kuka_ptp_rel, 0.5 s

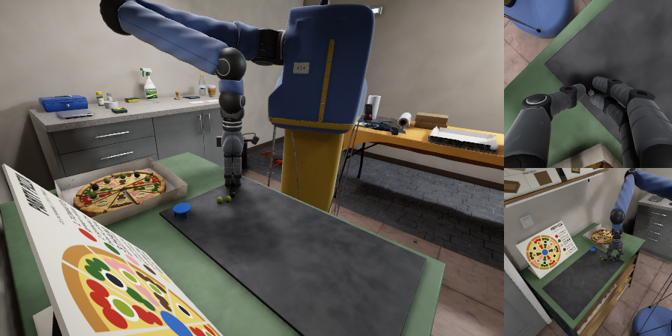R joints 102 40 -116 132 -71 -6 152, 548 -178 30, 1 0 -100, 90 44 0, 9, tips 0 -15 176, 15 17 178, -15 16 178. Torso joints 695. Base. Camera 1193 135 394, -85 -32 -41, -36 93 2

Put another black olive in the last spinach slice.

PTP_REL {A1 1.68, A2 0.50, A3 1.16, A4 0.76, A5 -1.09, A6 2.15, A7 0.48}
GRIP(4.5)
SET_thumb({thumb_x 0.0, thumb_y 1.0, thumb_z -0.8})
SET_index({index_x 0.0, index_y -1.7, index_z -0.2})
SET_middle({middle_x 0.0, middle_y -2.4, middle_z -0.4})
